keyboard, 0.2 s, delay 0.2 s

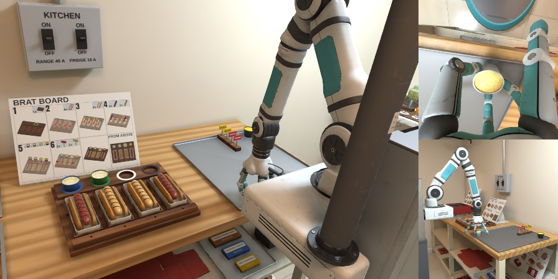R 216 650 935, 0 100 0, -97 0 23, 50, tips 0 -32 147, 102 -33 139, 20 27 146, -20 27 146, -102 -33 138. Base. Camera 688, 4 44 90, 100 -9 0

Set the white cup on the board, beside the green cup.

> a15 r17 w2 x15 little 2 1 1
